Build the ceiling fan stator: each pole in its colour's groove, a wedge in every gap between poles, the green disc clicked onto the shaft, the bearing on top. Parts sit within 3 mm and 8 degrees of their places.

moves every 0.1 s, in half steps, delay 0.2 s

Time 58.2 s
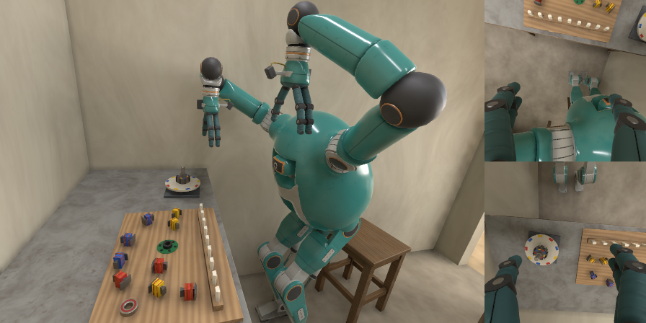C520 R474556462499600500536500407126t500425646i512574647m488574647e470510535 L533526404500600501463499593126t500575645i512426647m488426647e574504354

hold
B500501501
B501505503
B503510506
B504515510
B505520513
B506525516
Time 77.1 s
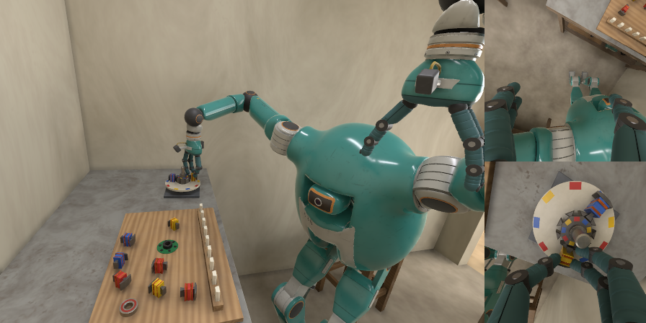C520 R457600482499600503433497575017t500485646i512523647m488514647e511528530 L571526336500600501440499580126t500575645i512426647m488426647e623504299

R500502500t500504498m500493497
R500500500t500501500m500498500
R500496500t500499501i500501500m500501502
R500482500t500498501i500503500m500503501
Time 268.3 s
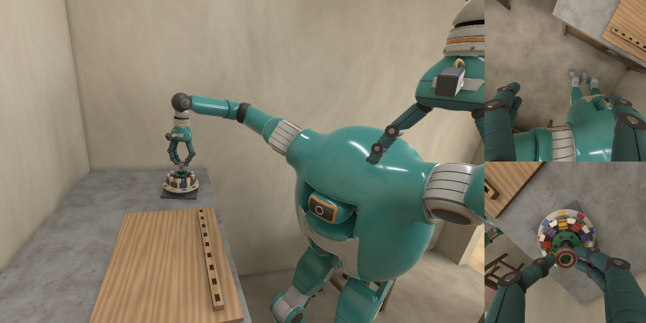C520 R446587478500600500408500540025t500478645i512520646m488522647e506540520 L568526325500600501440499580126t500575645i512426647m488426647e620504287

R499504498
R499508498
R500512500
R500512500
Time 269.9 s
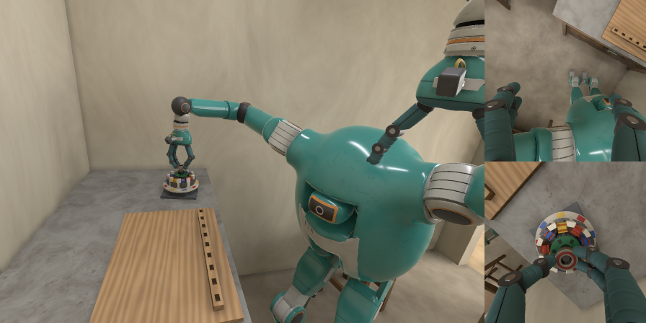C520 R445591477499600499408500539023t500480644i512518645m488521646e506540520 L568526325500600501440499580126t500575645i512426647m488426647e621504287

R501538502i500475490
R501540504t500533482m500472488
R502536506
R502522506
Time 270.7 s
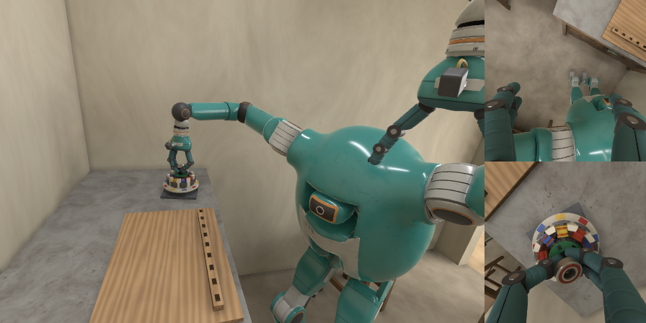C520 R445596476498600499408499539006t500489641i512508642m488516644e507539520 L569526325500600501440499580126t500575645i512426647m488426647e621504287

R501516507e501508502
R502510506
R502504506
R502500506
R502500506
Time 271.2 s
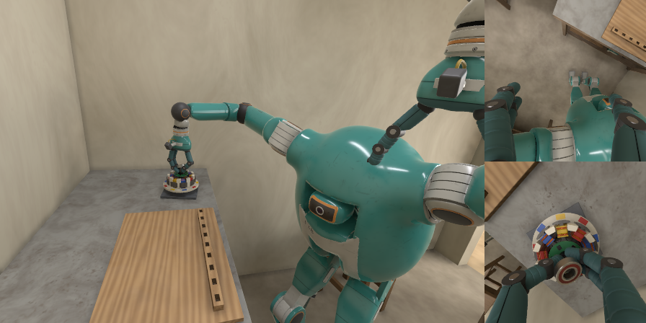C520 R445596476499600499408499539006t500489641i512507642m488516644e506540520 L568526325500600501440499580126t500575645i512426647m488426647e620504287

hold
R502500506
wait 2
Rt500520490i500489495m500480493
Rt500514494i500493497m500484496
Rt500509497i500498499m500489498
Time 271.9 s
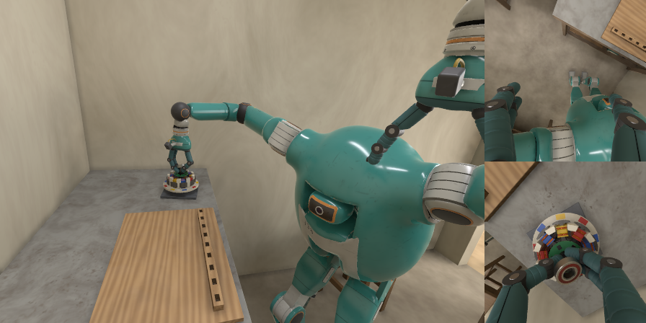C520 R445596476499600499408500539005t500489641i512507643m488516644e506540520 L568526325500600501440499580126t500575645i512426647m488426647e620504287

Rt500504499i500502500m500493499
Rt500501500i500504501m500495499
Rt500499500i500505501m500496499
Rt500499501i500505502m500497500
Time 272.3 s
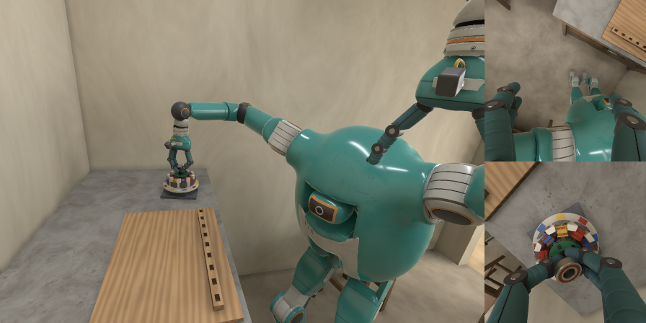C520 R445595476499600499408500539006t500489642i512508643m488516645e506540520 L568526325500600501440499580126t500575645i512426647m488426647e620504287

Rt500500501i500501501m500496499
Ri500501501
Rt500498499m500499500
Rt500498499m500500501
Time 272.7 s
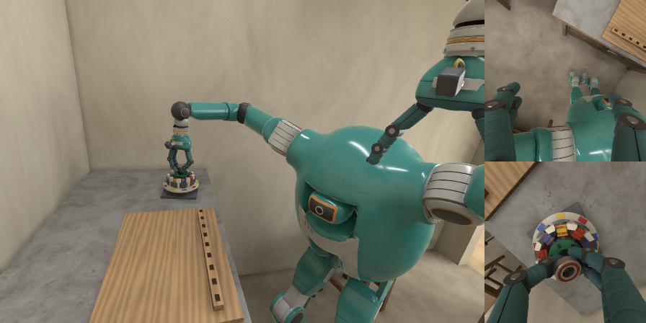C520 R445595476499600499408500539008t500489643i512512645m488516646e506540520 L568526325500600501440499580126t500575645i512426647m488426647e620504287

Rm500499500
Rt500498500m500499500
Rt500498500
Rt500498500m500499500
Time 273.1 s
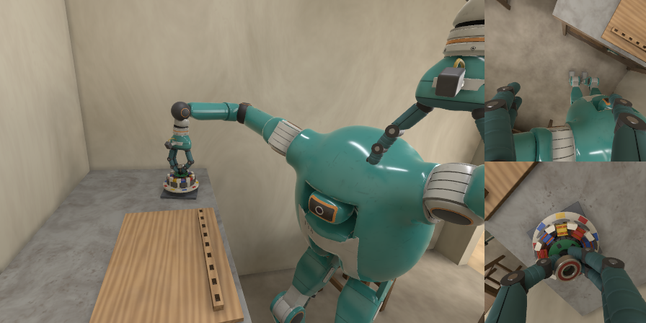C520 R445595477499600499408500539011t500486642i512512645m488517646e506540520 L568526325500600501440499580126t500575645i512426647m488426647e620504287

Rt500498500
Rt500497500
hold
Rt500497500
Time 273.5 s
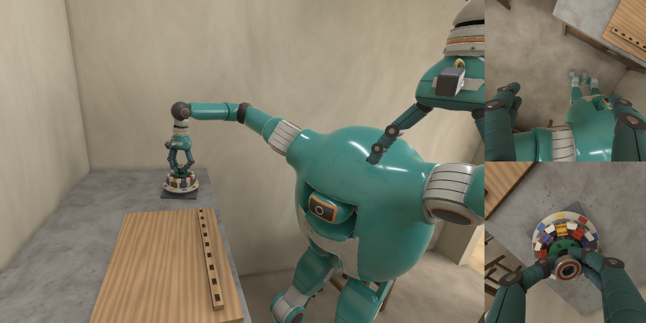C520 R445595477499600499408500539013t500484642i512512645m488517646e506540520 L568526325500600501440499580126t500575645i512426647m488426647e620504287

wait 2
Rt500499500
Rt500501500m500499500
Rt500499500i500502500m500502500
Rt500498500i500503500m500503500
Rt500496500i500505500m500505500
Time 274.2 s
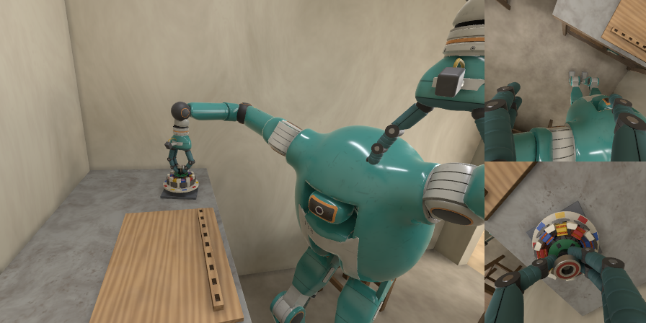C520 R445595477499600499408500539017t500481642i512512645m488518646e507540520 L568526325500600501440499580126t500575645i512426647m488426647e620504287

Rt500491501i500515501m500511500
Rt500487502i500523501m500514500
Rt500490502i500520501
Rt500493502i500510501
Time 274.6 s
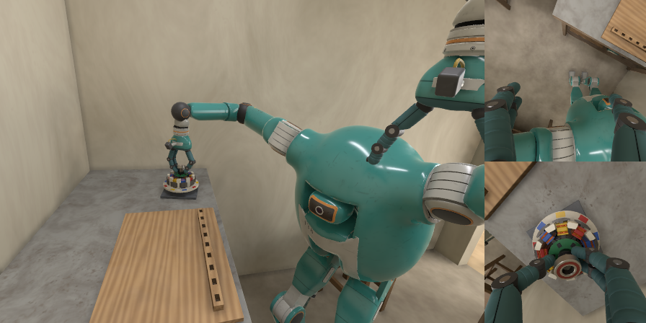C520 R446596477500600499408500539031t500475643i512520645m488525646e507540520 L568526325500600501440499580126t500575645i512426647m488426647e620504287

hold
Rt500498501
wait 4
R501500502
R501500502502500499500
R503500503
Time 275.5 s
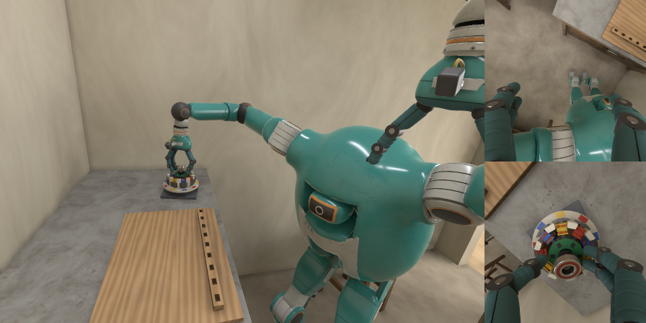C520 R446596477500600499408500539052t500465645i512534646m488534646e507540520 L568526325500600501440499580126t500575645i512426647m488426647e620504287

hold
R501498502
R501492502
R500480500
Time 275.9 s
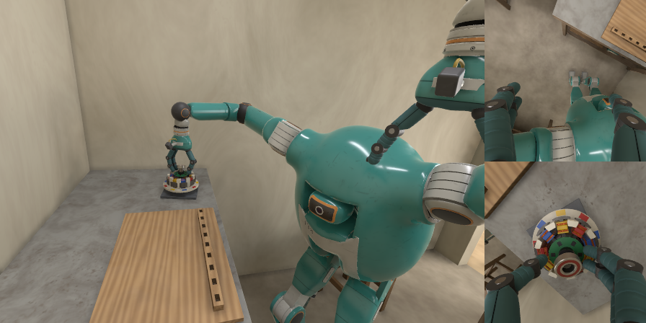C520 R446596477500600500408500539052t500465645i512534646m488534646e507540520 L568526325500600501440499580126t500575645i512426647m488426647e620504287

R500468500
R500458500
R500462500
R500476500
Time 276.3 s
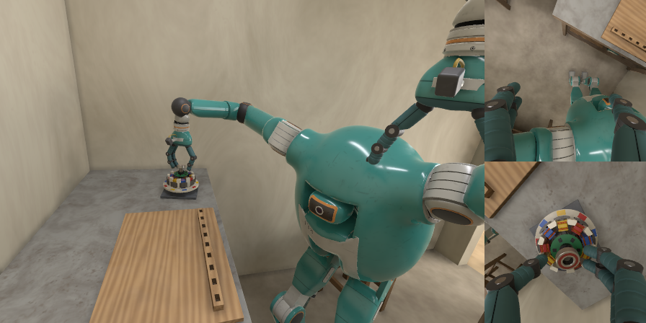C520 R446590478500600500408500539052t500465645i512534646m488534646e507540520 L568526325500600501440499580126t500575645i512426647m488426647e620504287

R500488500
hold
hold
hold
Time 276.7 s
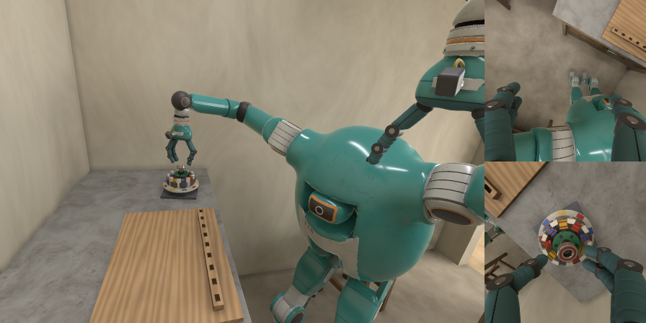C520 R446586478500600500408500539052t500465645i512534646m488534646e506539519 L568526325500600501440499580126t500575645i512426647m488426647e620504287

Rt500508500i500492500m500492500
Rt500512500i500488500m500488500
Rt500512500i500488500m500488500
Rt500512500i500488500m500488500
Rt500512500i500488500m500488500
Rt500511500i500488500m500488500
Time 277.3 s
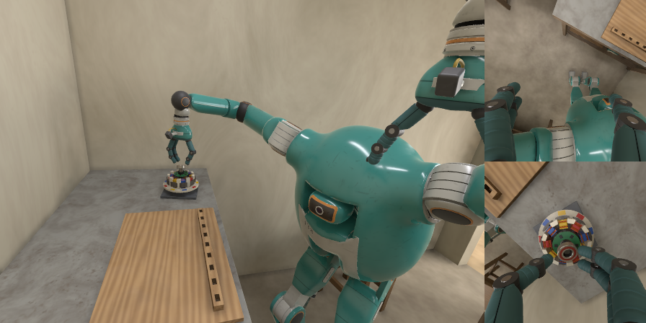C520 R446586478500600500408500539032t500475645i512525646m488525647e506539519 L568526325500600501440499580126t500575645i512426647m488426647e620504287

Rt500504499i500497499m500496499
Rt500515493i500488495m500488495
Rt500503499i500497499m500497499
Rt500512495i500489497m500490497
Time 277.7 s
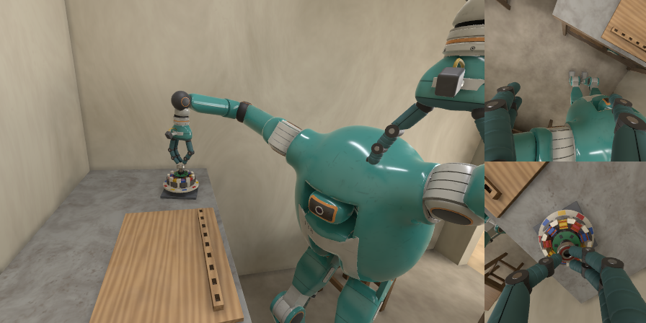C520 R446586478500600500408500539009t500487645i512513646m488513647e506539519 L568526325500600501440499580126t500575645i512426647m488426647e620504287

Rt500517491i500485494m500485494
Rt500497502i500502501m500502501
Rt500498502i500502501m500501501
Rt500491505i500506503m500506503
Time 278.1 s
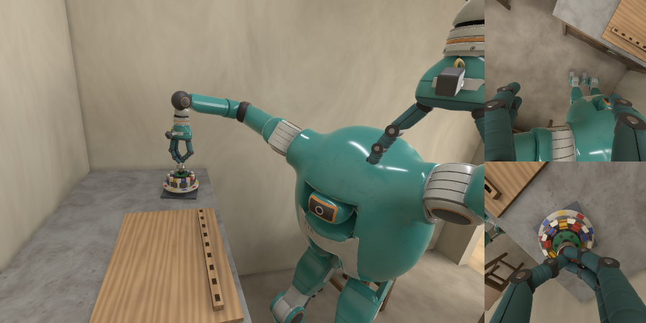C520 R446586478500600500408500539000t500497641i512504643m488504644e506539519 L568526325500600501440499580126t500575645i512426647m488426647e620504287

R499500498
hold
hold
hold
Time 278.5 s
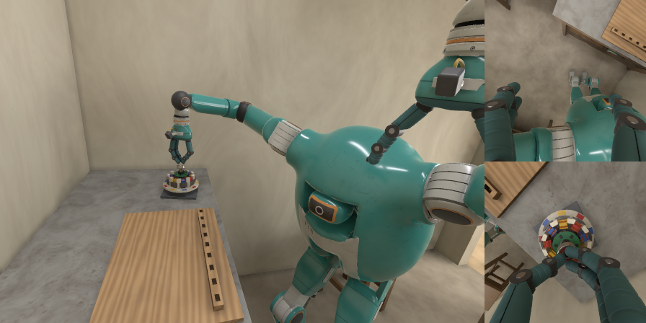C520 R446586477500600500408500539001t500491645i512509646m488508646e506539519 L568526325500600501440499580126t500575645i512426647m488426647e620504287

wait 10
R500502500
R500504500
R500506500e496506498
R500508500
R500510500
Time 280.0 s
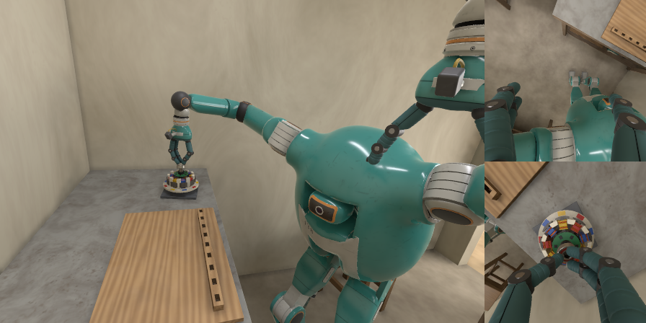C520 R446586477500600500408500539004t500489646i512510646m488510646e506539519 L568526325500600501440499580126t500575645i512426647m488426647e620504287

R500510500
R500512500
R498514501502500499500
Ri500500501
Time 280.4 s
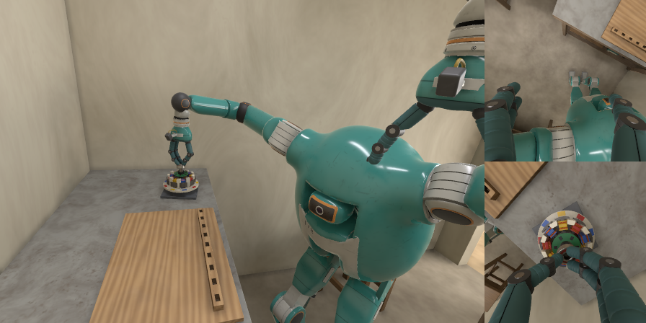C520 R446587477500600500408500539004t500488646i512510646m488510646e506540519 L568526325500600501440499580126t500575645i512426647m488426647e620504287

Rt500501499
hold
hold
R500512503i500501502
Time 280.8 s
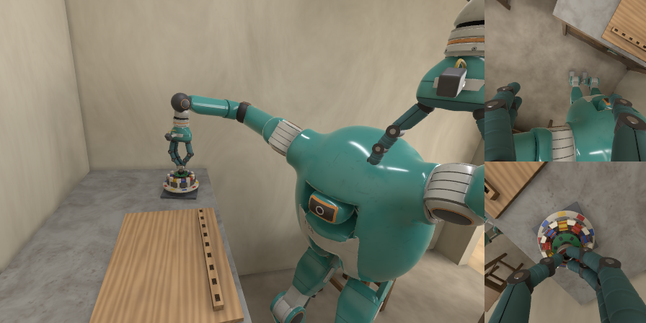C520 R446587477500600500408500539004t500488645i512509646m488510646e506539519 L568526325500600501440499580126t500575645i512426647m488426647e620504287

Rt500503499i500500501m500498499
Rt500506498i500497499m500495498
Rt500510496i500495497m500493497
Rt500509496m500495498
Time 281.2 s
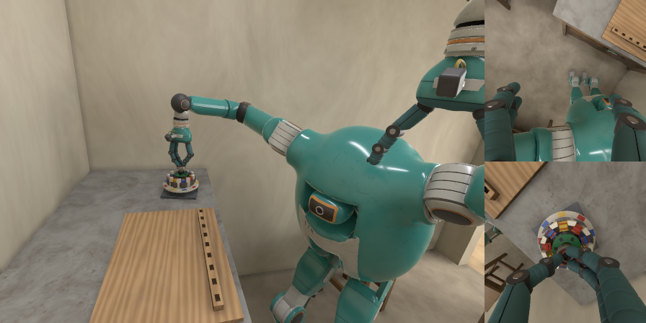C520 R446588477500600500408500539004t500488645i512509646m488509646e506540519 L568526325500600501440499580126t500575645i512426647m488426647e620504287

R498508504t500500501i500503502m500504502
R497508503
R498508501i500505502
R499508498m500504501
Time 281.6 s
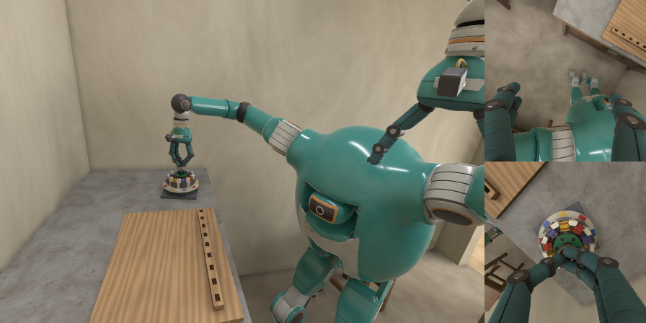C520 R446588477501600500408501539000t500489645i512506645m488506645e506540519 L568526325500600501440499580126t500575645i512426647m488426647e620504287

Ri500504502
R499508498i500504502m500504502
Ri500505502m500504502
Rt500499501m500505502
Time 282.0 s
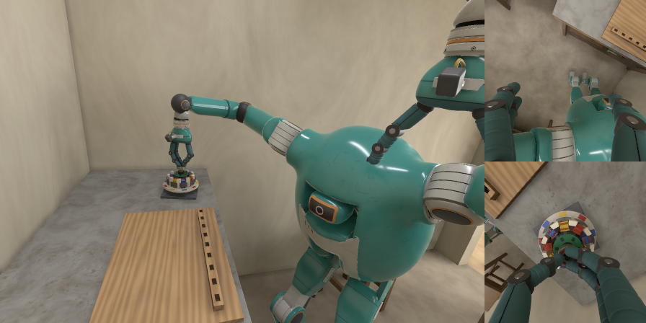C520 R446588477500600500408500539002t500489645i512508646m488508645e506539519 L568526325500600501440499580126t500575645i512426647m488426647e620504287

Ri500505502
Ri500505502m500505502
Ri500505502m500505502
hold
R497510500i500506503m500505503
R497512500m500506503
R498516501
R498520501
R498524501t500498501
R497524503i500507503m500507503
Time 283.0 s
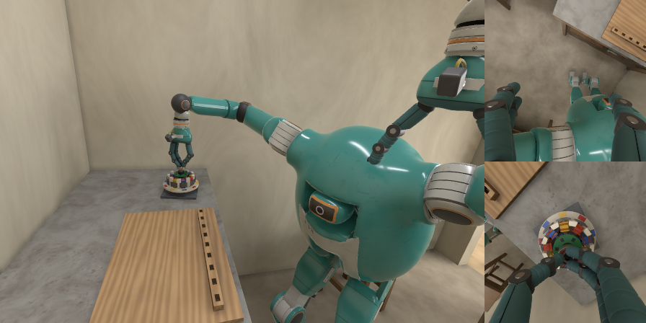C520 R446588476500600500408500539002t500489646i512509646m488509646e506539519 L569526325500600501440499580126t500575645i512426647m488426647e620504287

R497524503t500498500
Rm500508503
R498524501i500508503
Rm500509504
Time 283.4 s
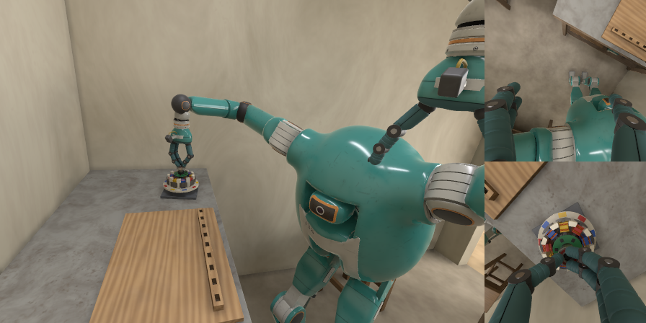C520 R446589476500600500408499539003t500489646i512508646m488508646e506539519 L569526325500600501440499580126t500575645i512426647m488426647e620504287

Ri500509504
Rm500510505
R498520501i500510504
R498516501m500511505
R498510501m500511505
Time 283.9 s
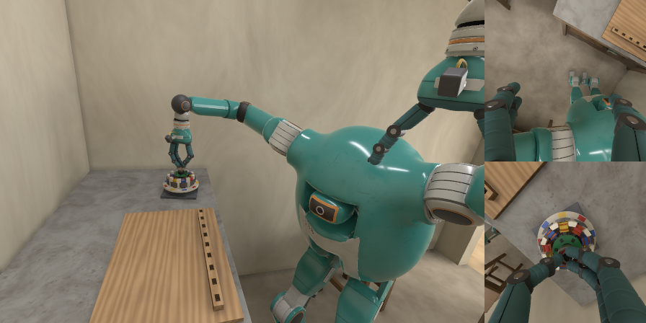C520 R446589476499600501408499539003t500488645i512508646m488508645e506539519 L569526325500600501440499580126t500575645i512426647m488426647e620504287

R498502501t500500501i500511505m500511505
R497498503t500501500i500510504m500511505
R497500505
Ri500503501m500506502
R498504504i500497499m500504501
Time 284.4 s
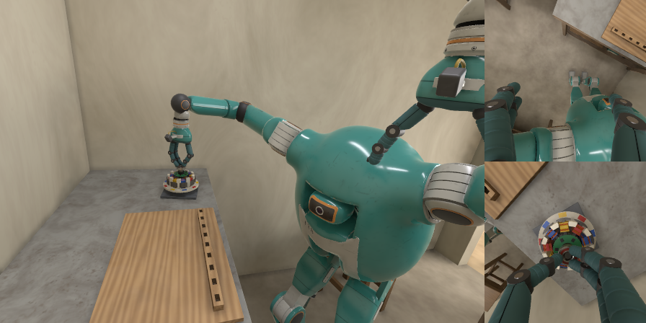C520 R446588476500600501408500539009t500488646i512515649m488514649e506539519 L568526325500600501440499580126t500575645i512426647m488426647e620504287

Ri500493497m500502500
R500504503i500492497m500501500
Rm500500499
R500500500t500498500i500499499m500502499
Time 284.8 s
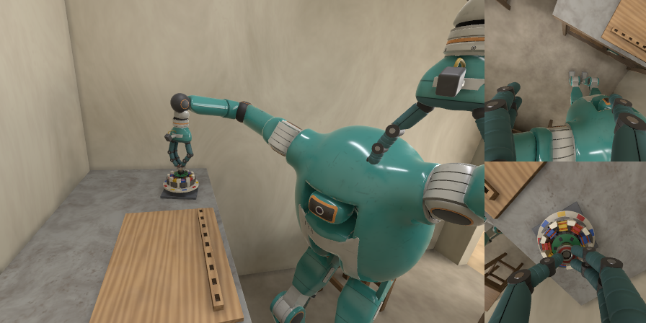C520 R446588477500600500408500539010t500489646i512515649m488515649e506539519 L568526325500600501440499580126t500575645i512426647m488426647e620504287

Rm500501499
Rm500499499 L500500500
R500500500m500497499
R500500503m500496499
R500500503498500501500
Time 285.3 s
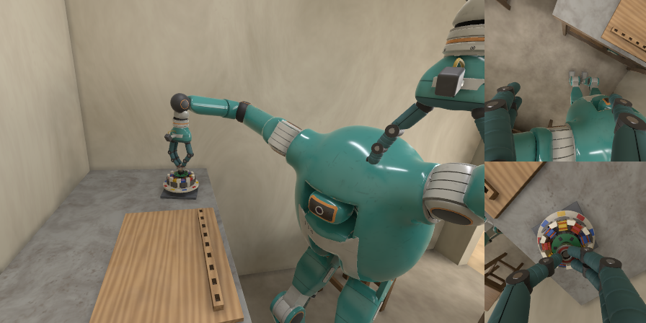C520 R446588477500600500408500539009t500487646i512512647m488515648e506539519 L568526325500600501440499580126t500575645i512426647m488426647e620504287

hold
hold
R502500499503500503500
R503502497502500506500
